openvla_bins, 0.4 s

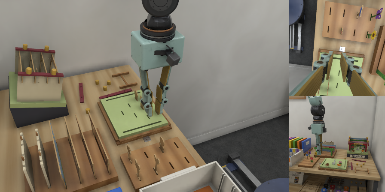R 29 33 816, -2 80 60, -92 23 -33, 22. Base. Camera 639, 1 -81 -59

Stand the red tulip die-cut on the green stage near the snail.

145 171 97 128 128 128 32 128 128 128
